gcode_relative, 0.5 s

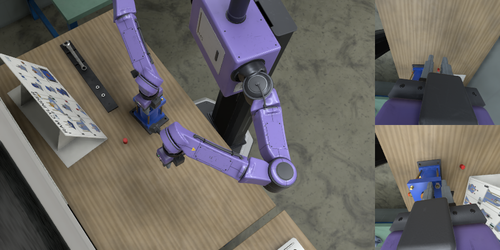R 383 69 176, 0 0 -100, 91 41 0, 22. L 402 320 261, 0 0 -100, 98 17 0, 22. Base. Camera 667 755 1688, -24 -34 -91, -91 40 9

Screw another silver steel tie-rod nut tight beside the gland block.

T1 G91 G1 X0.4 Y-0.2 Z-0.1 A0.0 B0.4 C59.2 S22.1
